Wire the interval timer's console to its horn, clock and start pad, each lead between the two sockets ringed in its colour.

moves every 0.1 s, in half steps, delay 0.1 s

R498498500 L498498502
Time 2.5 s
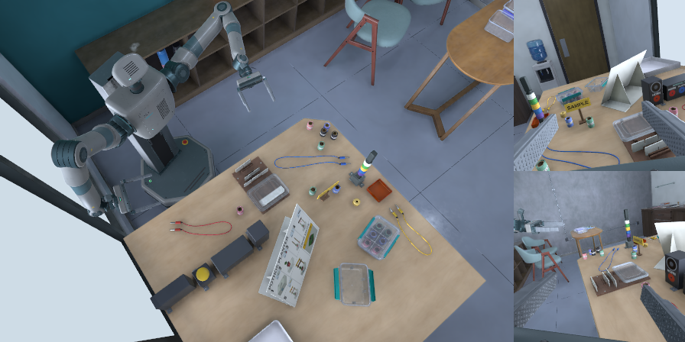C566 R380872392590521539532533411128e326778390 L506864500542521411409508459128e453842641

B501502497
B503508488
B506516476
B509524464
B512530454
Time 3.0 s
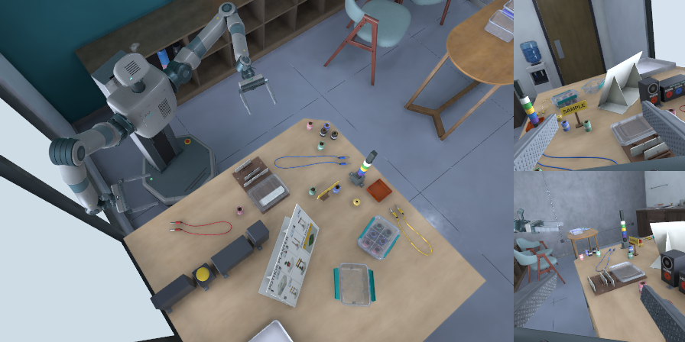C566 R377872392591521535527533409128e325778393 L508864494537521409407508464128e461842639

B515536445
B517541437
B518545431
B520547427
L498498502 B521548425
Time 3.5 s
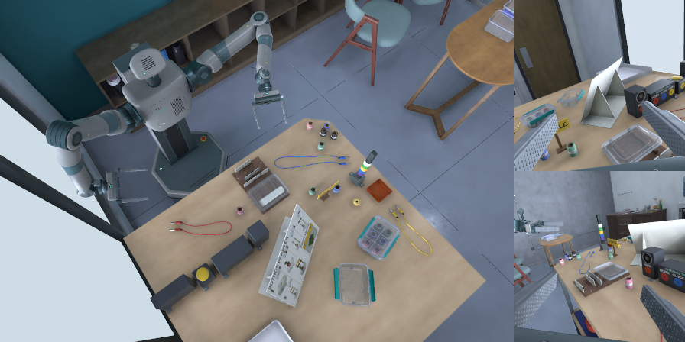C566 R368872399597521512505533406128e317778411 L520864468515521403401508486128e504842621

B521548424
B521547426
R496500502 B520545430
B517541435
B515537442
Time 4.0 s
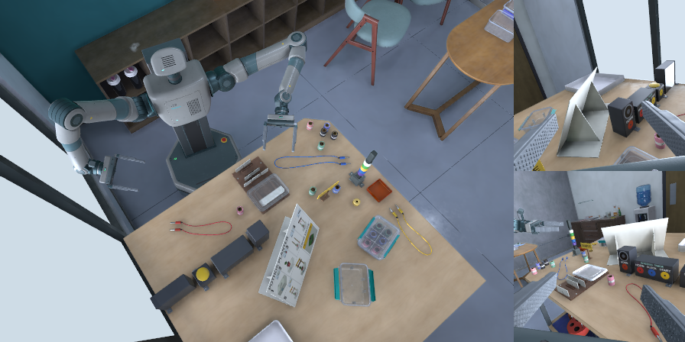C566 R360872409597521485478533408128e314778434 L525864433487521403401508515128e552842583

B513531451
B510525462
B506518473
B503510484
hold
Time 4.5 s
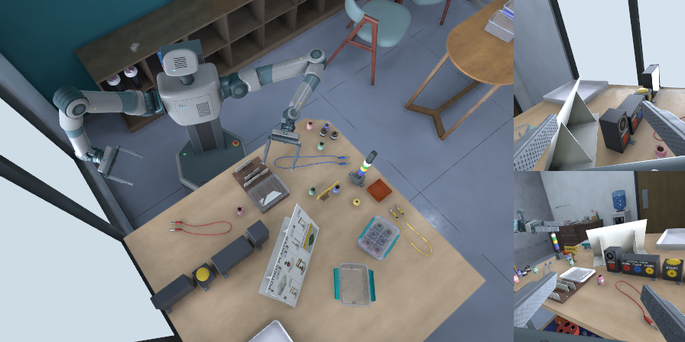C566 R356872415593521470465533412128e315778449 L523864413473521406405508530128e575842555

hold
hold
hold
hold
hold
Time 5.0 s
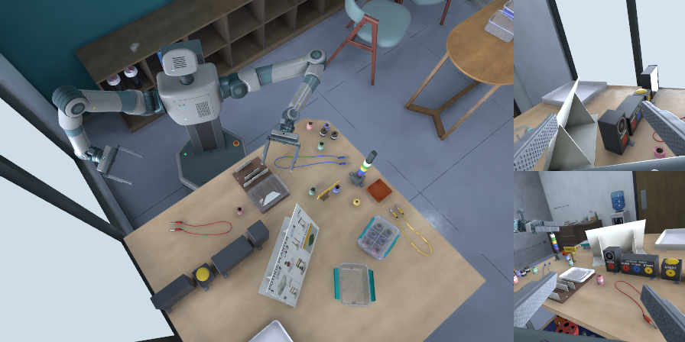C566 R355872416593521470464533412128e314778450 L522864413472521406405508530128e576842553

hold
hold
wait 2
L500496500498500502500
L500492498496500506500
L500486494495502510500
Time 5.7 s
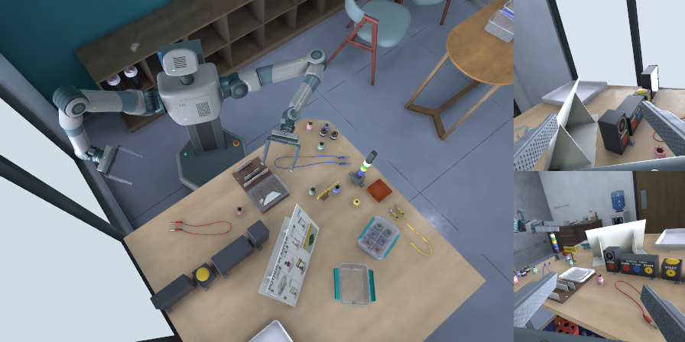C566 R355872416593521470464533412128e315778450 L522864413472520406405507530128e576844553

L499482490493504512500
L499478486491504515500
L499476484489504517500
L495472482487506521500
L493470479484510523500
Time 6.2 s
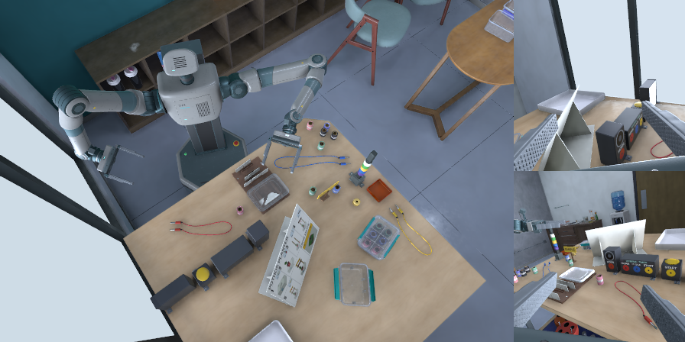C566 R355872416593521470464533412128e315778450 L522860410468512406405500532128e578850551

L490468475484512525500
L484468473484514527500
L476466470484516527500
L470466468486520529500
L460464465486524527500
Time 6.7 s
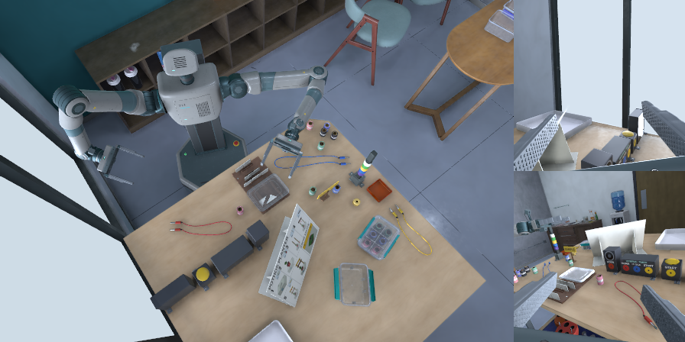C566 R355872416593521470464533412128e315778450 L520853404459494409410485542128e579865544

L448464464486528527500e496570418
L436466464486530525500e490574407
L424470463490534523500e485568397
L410468464493538520500e480554386
L396470467493540516500e474544380
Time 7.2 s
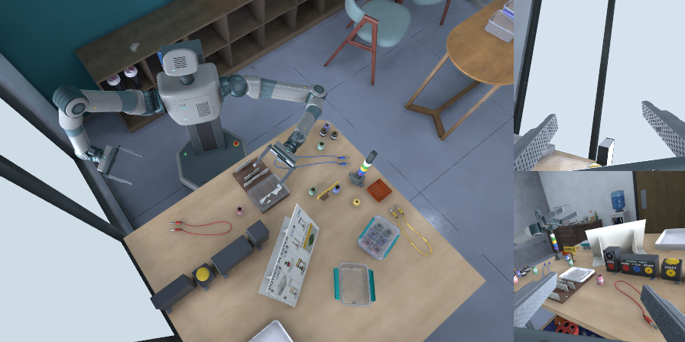C566 R355872415593521470464533412128e315778450 L508846395443474422427473563128e578881524

L384472468495542512500e468532376
L374476471496544506500e461522369
L367480475496544496500e455510369
L367490479493544487500e447502368
L371502479490540477500e443496374
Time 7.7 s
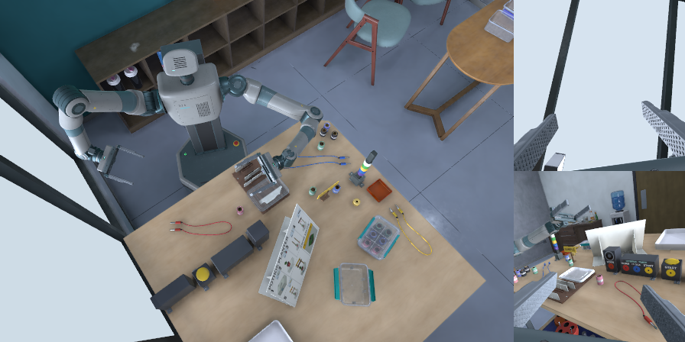C566 R355872415593521470464533412128e315778450 L481840387422467447455471584128e570888495

L377518478484536471500e436492377
L383532476485532463500e432490385
L390546472485528459500e427484391
L396558471487524455500e425482399
L402566469491522453500e422480406
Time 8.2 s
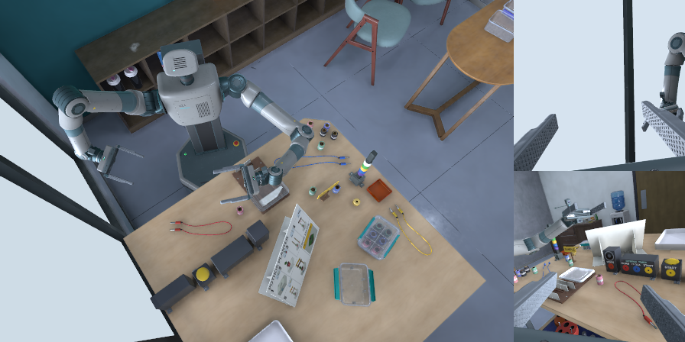C566 R355872415593521470464533412128e315778450 L453845381405484475477489597128e555886468

L410568468493520451500e420474412
L418568468495516452500e419468418
L428570469497514452500e421466426
L440568470499510452500e422468435
L450562472501508454500e424466441
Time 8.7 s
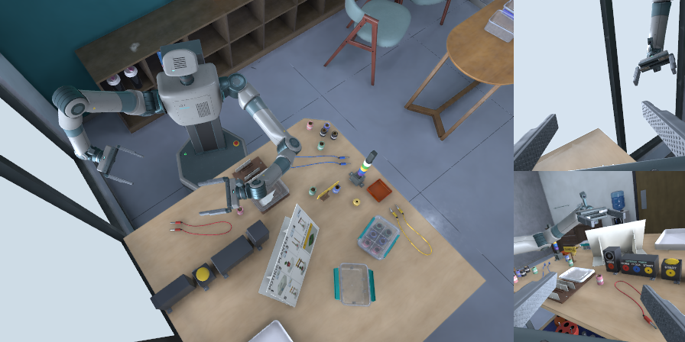C566 R355872415593521470464533412128e314777450 L432862373402519491491500600128e537880448

L460556475501506458500e429466449
L467552478503504460500e435468457
L475546478503502462500e438470464
L481538483502500466500e444472468
L485528485500498472500e454476475
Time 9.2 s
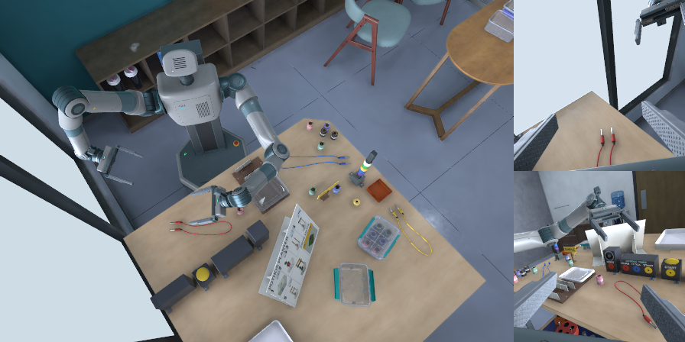C566 R355873415593521470464533412128e315778450 L423875366414551497496500600128e522873436

L491524489500498476500e457482477
L495518492501500480500e465486486
L496512496501500486500e471488486
L498506498501500492500
hold
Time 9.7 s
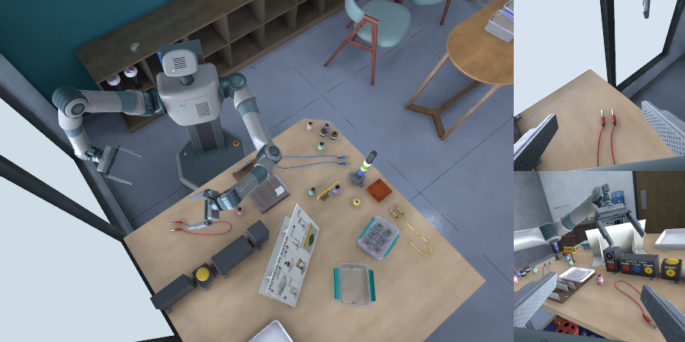C566 R355872415593521470464533412128e315777450 L420881363425566497496500600128e513869432

L502500502
hold
hold
hold
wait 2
L504496504
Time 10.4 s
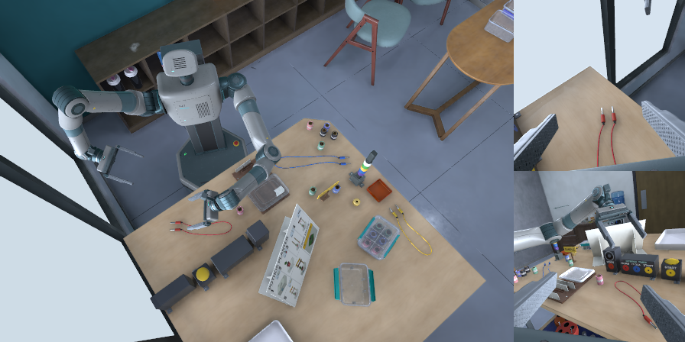C566 R355872415593521470465533412128e315777451 L420882363426567497496500600128e512869431

L504494506
hold
hold
hold
L494524502500500500460
L486550499500500500460
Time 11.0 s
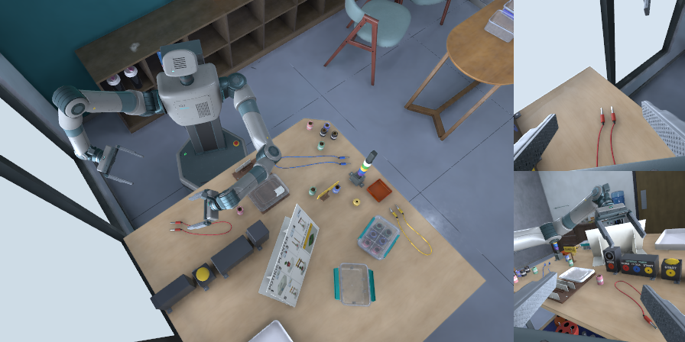C566 R355872415593521470465533412128e315778450 L420881363425567497496500600128e513868432

L476580498500500500460
L472592498498498500460
L470602498498498500460
L470604498500500500473
L470606496500500500500
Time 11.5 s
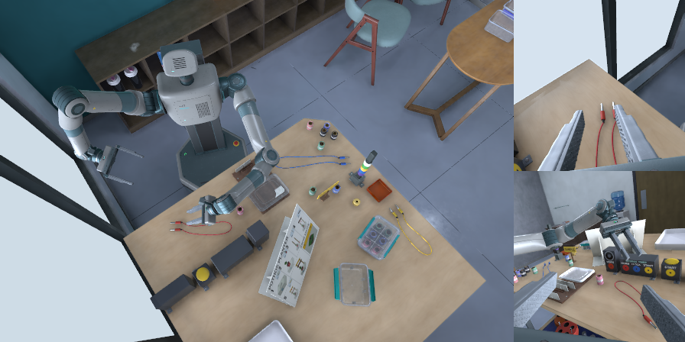C566 R355873415593521470464533412128e315778450 L415899362426567496495500600047e511879432

L470604496
L472598498
L476588498
L478574500
L482566503
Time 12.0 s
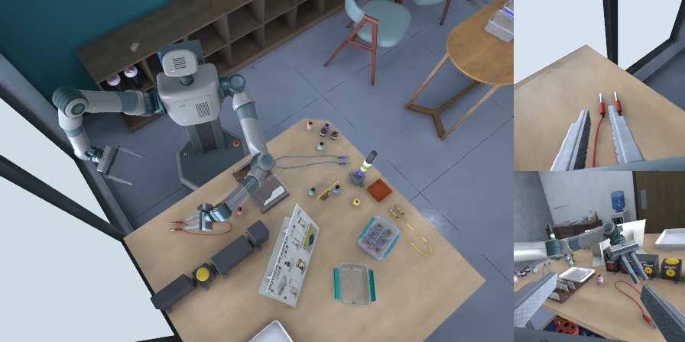C566 R355873415593521470464533412128e315777451 L408922361426567497496500600028e505891433

L486554501
L490542501
L494524502
hold
hold
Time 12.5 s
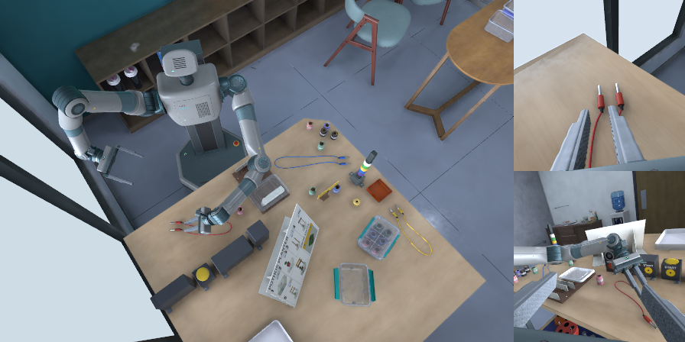C566 R355873415593521470464533412128e315777451 L404935361426567497496500600028e501897434

hold
L484508503
L466522502
L452532503
L454532501
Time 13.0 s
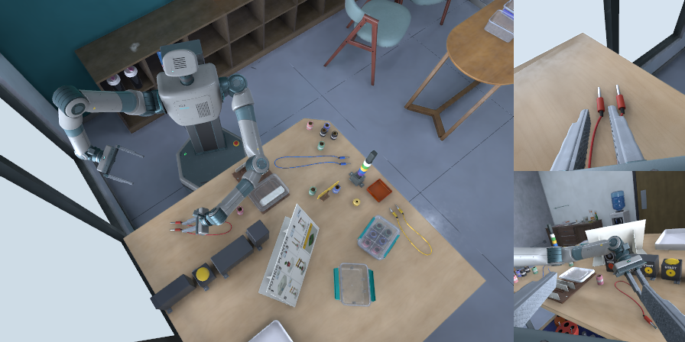C566 R355872415593521470464533412128e315777451 L400938361426567497496500600028e499898434

L460528503
L470526502500500500500
L478522502
L484520503
L488518503
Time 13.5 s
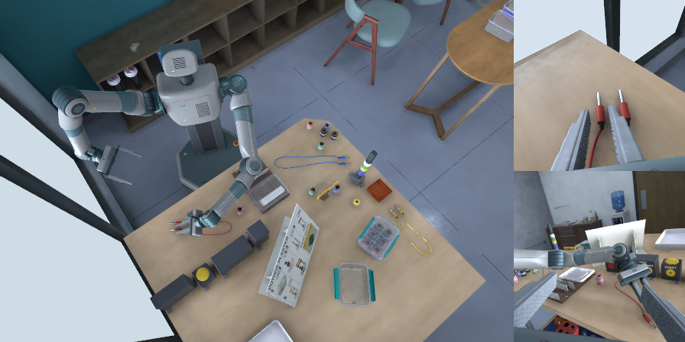C566 R355872415593521470464533412128e315777450 L392944361426567497496500600028e491901433

L490516501
L496510502
hold
hold
hold
L500500502500502498472
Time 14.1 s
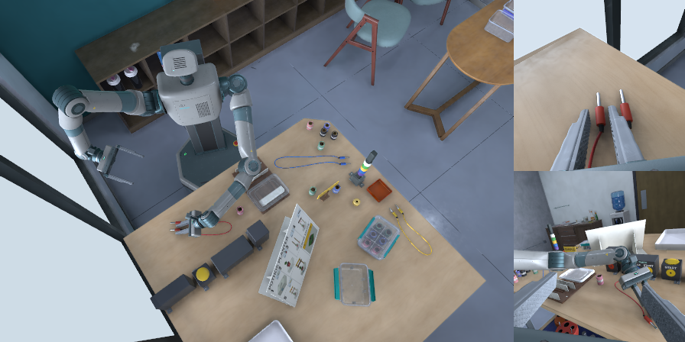C566 R355872416593521470465533412128e315777450 L390947361426567497496500600028e488902433

L500498502
L500496504
L500492504500500500500
L504468504500498500500
L506440502498494500500
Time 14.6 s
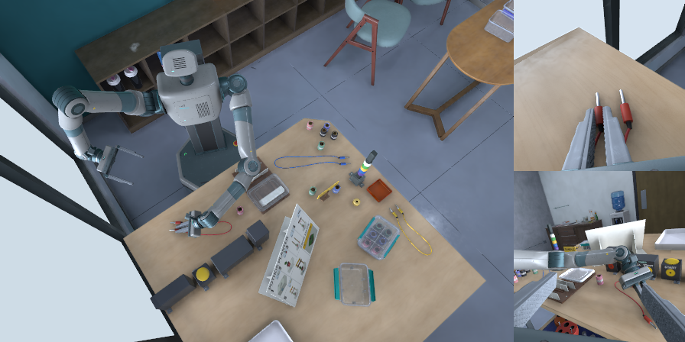C566 R355873415593521470464533412128e315778450 L390947361426567498496500600012e488902433

L502418504498482500500
L494412506500470502500
L485416509500462502500
L481420507500460502500
L479426507500458502500e518470495
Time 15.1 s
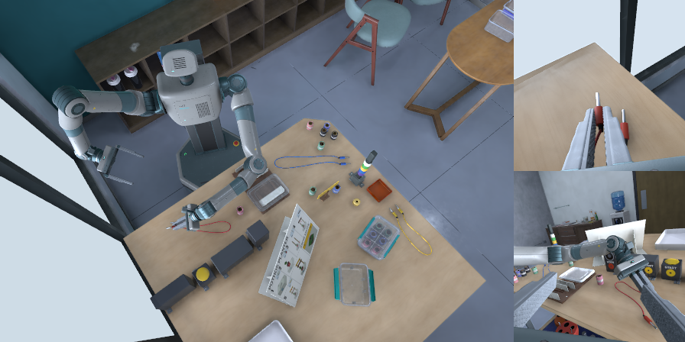C566 R355872415593521470465533412128e315777451 L389929361428567482477501597012e498894432

L479426507500458502500e507468492
L481428507500456502500e499466490
L481426507500456500500e489462487
L481428509500456500500
L481426507500456500500
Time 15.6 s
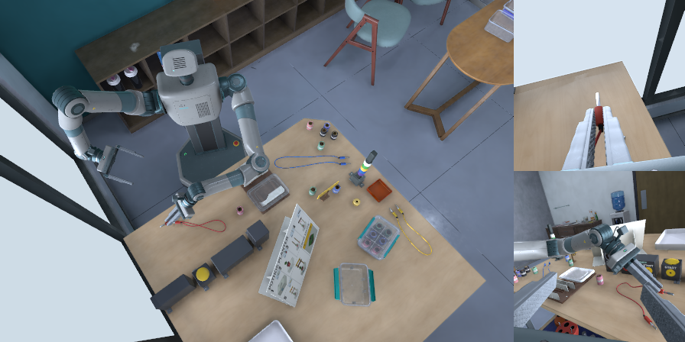C566 R355873415593521470465533412128e315777450 L385914362437567461448501585012e499887430

L481426507500456502500
L484428505500456500500
L488436503500456500500
L496448498500456500500
L507462490500456500500
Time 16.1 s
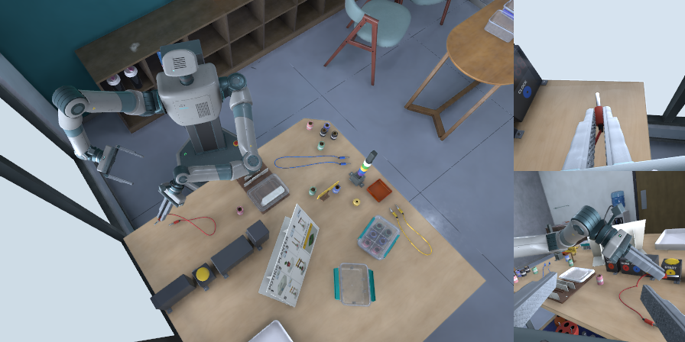C566 R355872415593521470465533412128e315777450 L380898363454567442422501563012e489878426

L517478483500456500500
L530494474500456500500
L542512467498456500500
L553530458498458500500
L563544452500458500500
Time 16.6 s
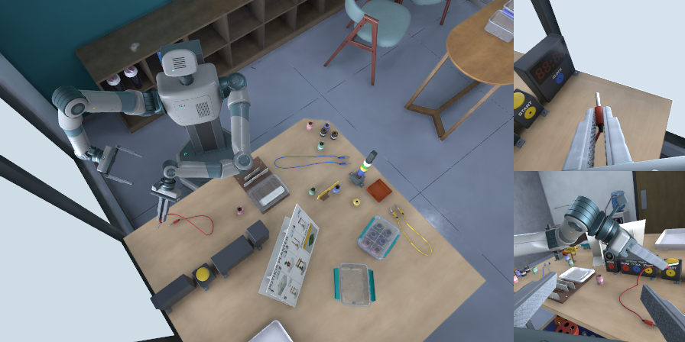C566 R355872415593521470465533412128e315777450 L385894358477567430405500532012e479874425

L572558445500458500500
L578566443500456500500e494514502
L586570446498456500500e500504500
L591568452498458500500e506492498
L601564467500460500500e514494499
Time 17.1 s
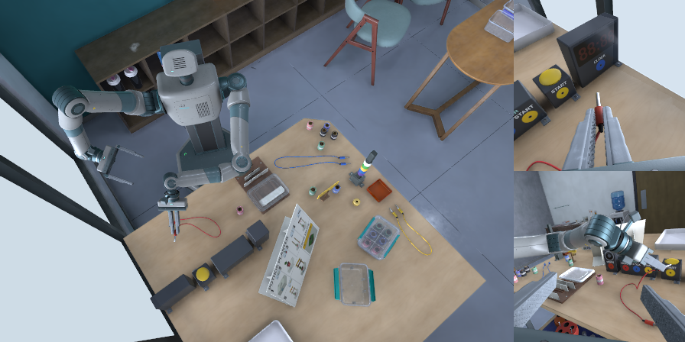C566 R355873415593521470464533412128e315777450 L401908345502567426400500498012e478877425

L608558481500462500500e524502502
L612550500500464500500e538496503
L615544516500468500500e552500506
L616534532500474500500e566504509
L615530544500476500500e575492511
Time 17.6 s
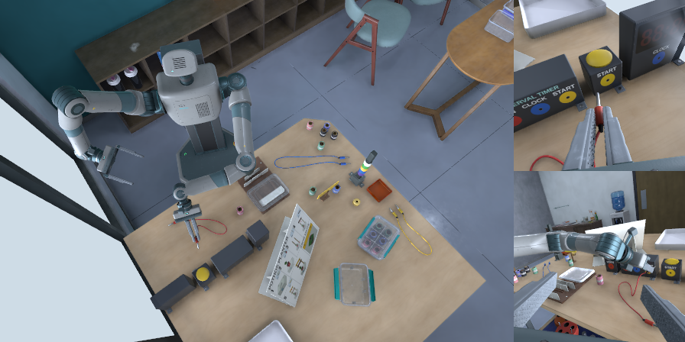C566 R355872415593521470465533412128e315777450 L425921341524566429405500469012e486876426

L613524552500480500500e581490516
L612520556502480500500e581478518
L610520558502482500500e577480519
L606518555502482498500e575488523
L597518551502482498500e566500525
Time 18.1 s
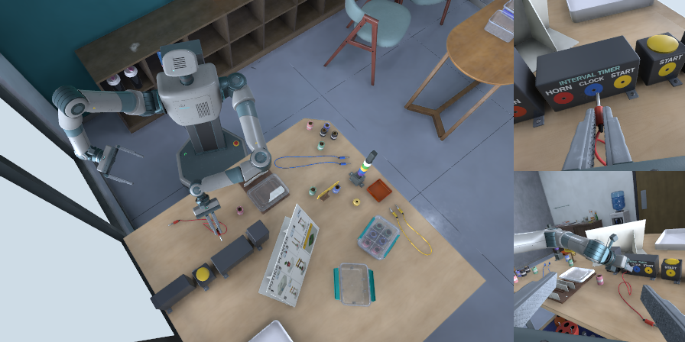C566 R355872415593521470465533412128e315777450 L451928352535566434412500453012e506873430

L587516546502484500500e557492522
L573514539500486500500e545480517
L564510532500490500500e541482517
L550506526500492500500e531492514
L537506521500494500500
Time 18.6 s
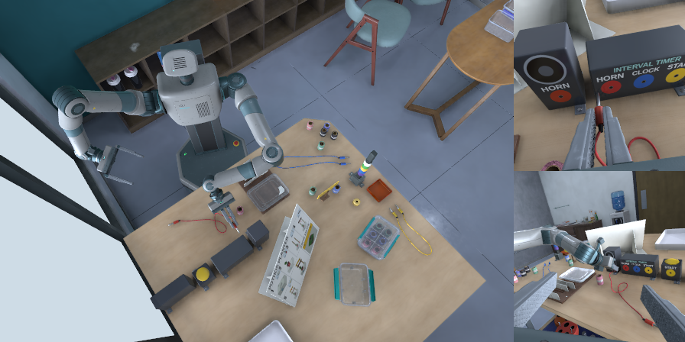C566 R355872415593521470465533412128e315777450 L470932362542566438417500444012e519871435

L521502513
L510500507
hold
hold
hold
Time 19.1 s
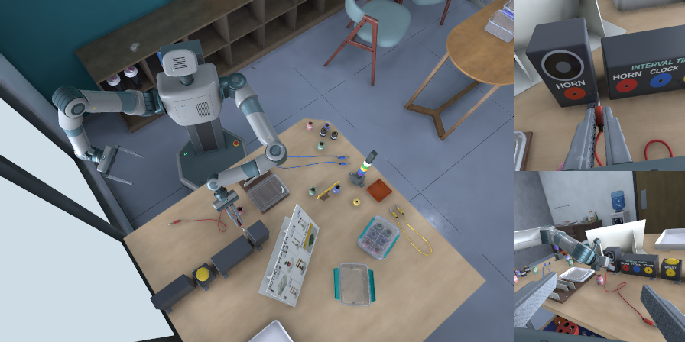C566 R355872415593521470464533412128e315778450 L475933364544566439419500441012e523871436

L502498502
hold
L502498500
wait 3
L516508505
L530516508502498500500
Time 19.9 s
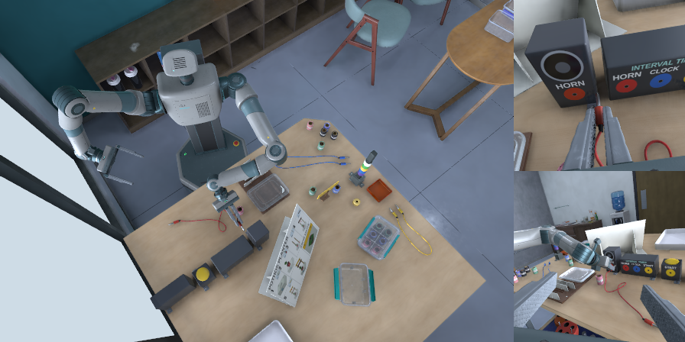C566 R355872415593521470465533412128e315777450 L475933364544566439419500442012e523871436

L537520511502498502500
L535514512
L531508514
L527504516
L525502516
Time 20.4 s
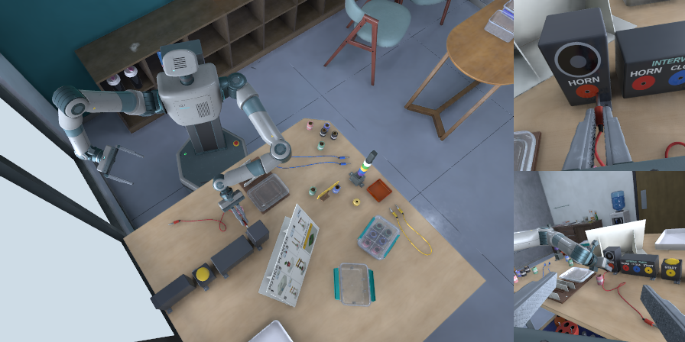C566 R355872415593521470465533412128e315777450 L483936366544567440419500441012e528873440

L519500513
L513498509
hold
hold
hold
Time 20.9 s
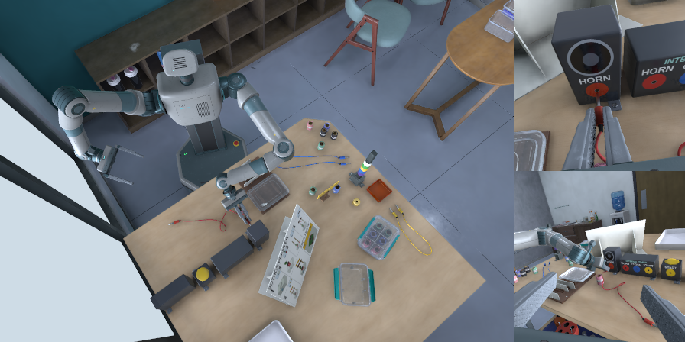C566 R355872415593521470464533412128e315778450 L486937368544567440419500441012e532873442

L504498496
L511498491
L515500483500498500500
L517500481
L518498477
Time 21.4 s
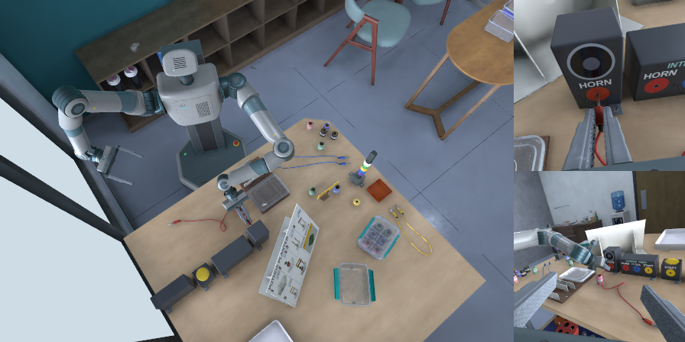C566 R355872415593521470464533412128e315778450 L487937366544567441420500440012e532873442

L520498477e502492500
L524496474
L526498470
L530498466
L533498462
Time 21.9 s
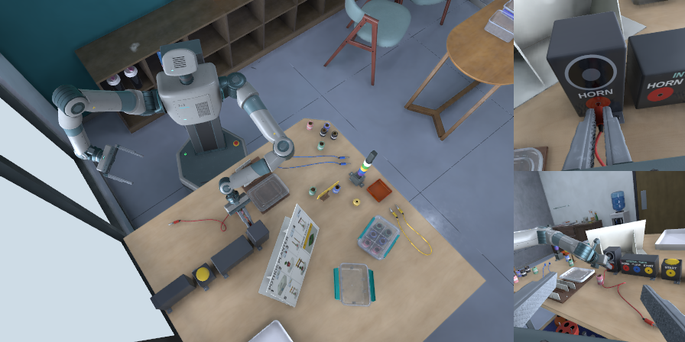C566 R355872416593521470465533412128e315778450 L490937362544569442420501440012e532871442

L530498466
L524498476
L517496485
L511496493
L504496500
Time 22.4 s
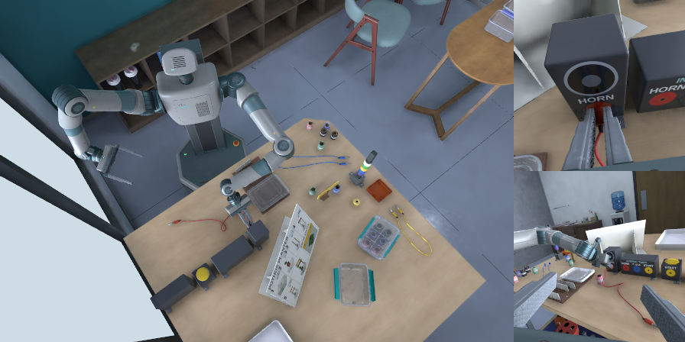C566 R355872416593521470465533412128e315778450 L491937361543570443420501440013e532871443

L500496506
hold
hold
hold
L502496506498500498515
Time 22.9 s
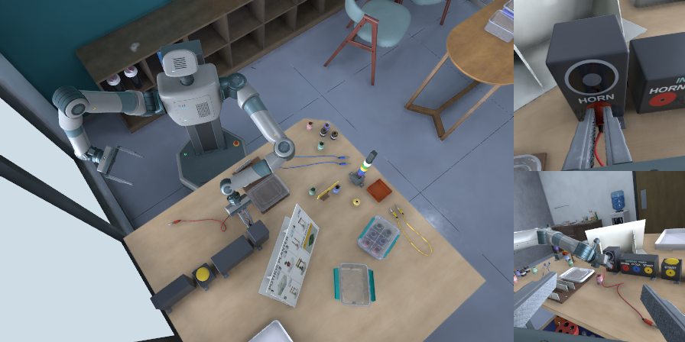C566 R355873415593521470464533412128e315778450 L491937361544568441420500440013e533872442

hold
L500498504
hold
L495486508
L487460519
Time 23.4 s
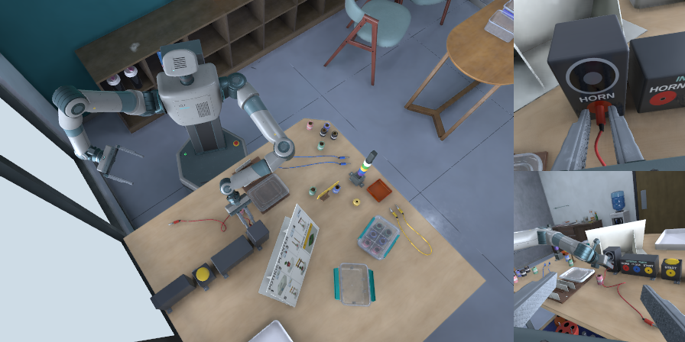C566 R355872415593521470464533412128e315778450 L491937361545567441420501440028e533872443

L470442528500508500500e502466498
L450442531500520500500e506464500
L436456526500532500500e508468503
L431478517500540500500
L431490511500544500500
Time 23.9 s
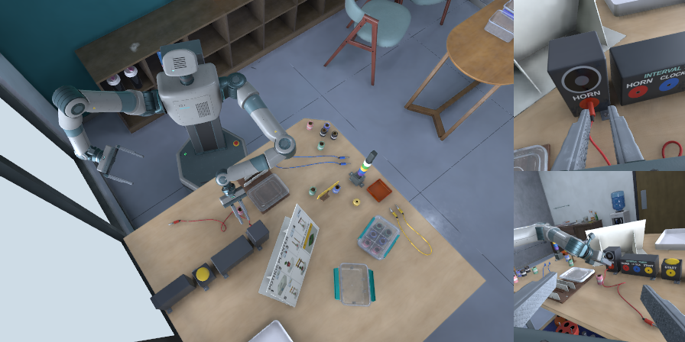C566 R355873416593521470465533412128e315778450 L481927366536567435412500452028e533866443

L431496509500544502500
L429496509500544502500
L429496509500546502500e508492507
L429496511500546500500e510490507
L429494511500546500500e510492507
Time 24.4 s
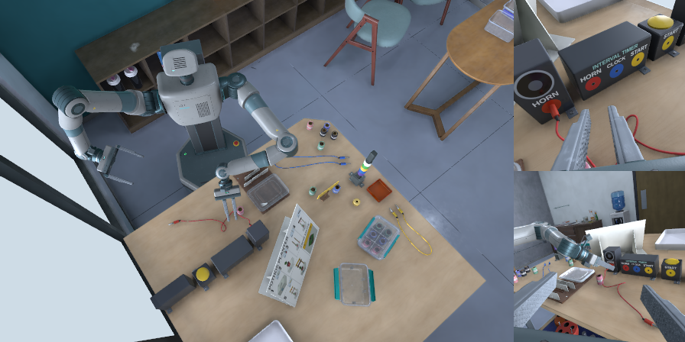C566 R355872415593521470465533412128e315777450 L464926368511567427401500486028e536864444

L429496511500546500500e506494504
L431496509500544502500e508490505
L431496509500544502500
L431494511500544502500
L429494511500546500500
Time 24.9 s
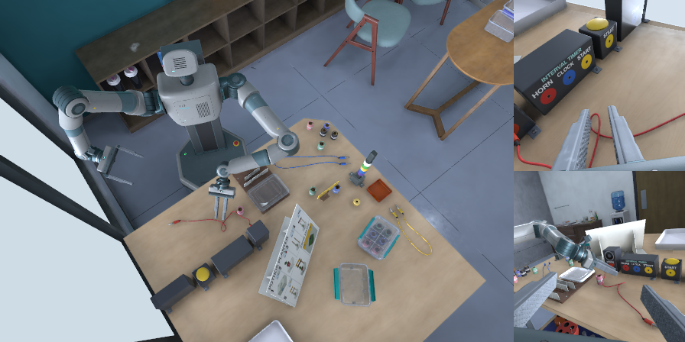C566 R355872415593521470464533412128e315778451 L446925370482567428403500525028e537861445

L429494511500546500500e494484496
L429494511500546502500e488480493
L431494511500544502500e487474491
L431496511500544502500e479472487
L429494511500546500500
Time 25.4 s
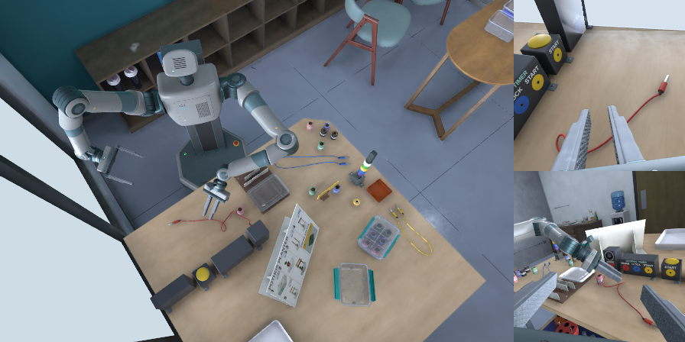C566 R355873415593521470464533412128e315778450 L431925372460567438416500554028e535858444

L431496513500546500500
L431496513500546500500
L435496512500542502500e442434474
L441498510500538502500e430422473
L449500511500534500500e419408476
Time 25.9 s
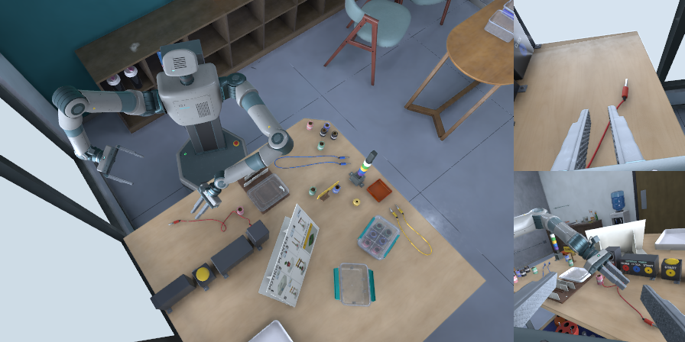C566 R355873415593521470464533412128e314777450 L415924374440567456440500580028e527847439

L458502505500528500500e439452480
L464506504498524500500e477522484
L468514506500522500500e501574486
L469522508500524500500
L470532506500526500500
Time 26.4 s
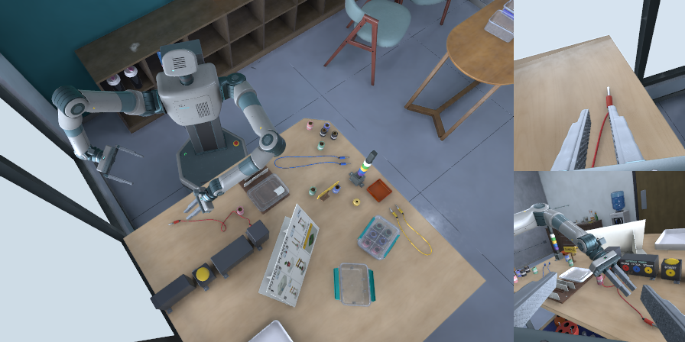C566 R355872415593521470464533412128e315777450 L405927375432567471461500592028e517847434

L470542506500526502500
L474544504500522502500
L482538505500514502500
L492522503
L498506504498502500500
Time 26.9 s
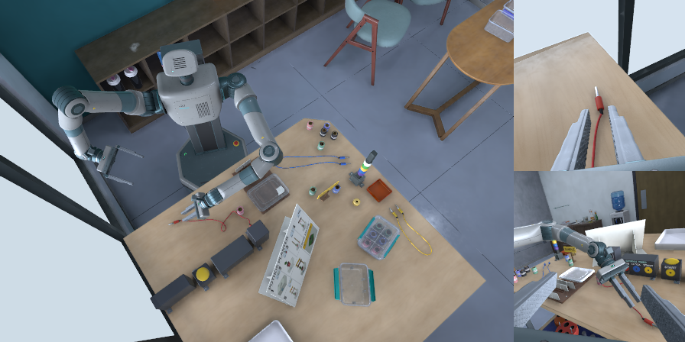C566 R355873415593521470464533412128e315777450 L399936375428567482474499597028e516865433

L502498502
hold
hold
L480512497500494500500
L461524491500490502500
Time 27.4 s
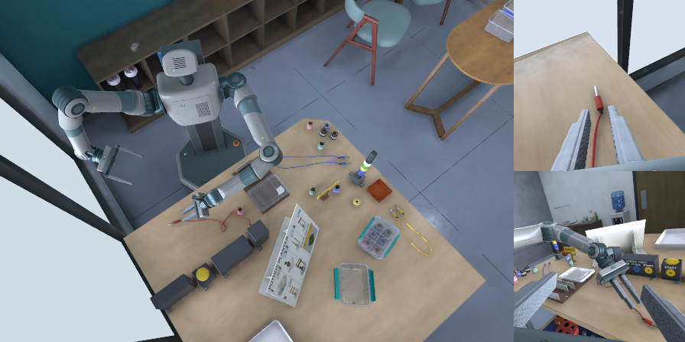C566 R355872415593521470464533412128e315777450 L399936375428567481475500597028e516866433

L451530491500488502500
L457530489500488500500
L466526492498490500500
L476522494498492500500
L486520497
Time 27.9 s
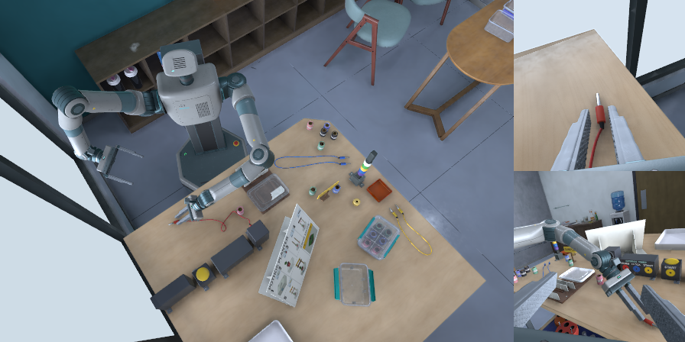C566 R355873415593521470464533412128e315777450 L389944372430566475466500594028e504864428

L490520499
L494514502
hold
hold
hold
L502498502500500500472
